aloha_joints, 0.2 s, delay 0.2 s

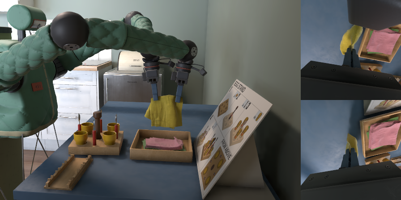R joints 115 24 -114 83 -64 90 44, 853 -83 156, -13 -11 -99, 14 -99 9, 3. L joints 122 15 -115 98 112 -69 82, 760 -96 162, 15 -2 -99, 14 -99 4, 3. Torso joints 462. Base. Camera 994 -1276 419, -21 95 -22, 98 22 2
[2.136, 0.270, -2.001, 1.703, 1.948, -1.207, 1.427, 0.02, 2.014, 0.416, -1.992, 1.445, -1.111, 1.568, 0.771, 0.03, 0.462, 0.000, 0.000, 0.000]

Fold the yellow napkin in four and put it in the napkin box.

[2.118, 0.214, -2.008, 1.658, 1.946, -1.192, 1.437, 0.00, 1.987, 0.476, -1.978, 1.450, -1.104, 1.537, 0.724, 0.04, 0.462, 0.000, 0.000, 0.000]
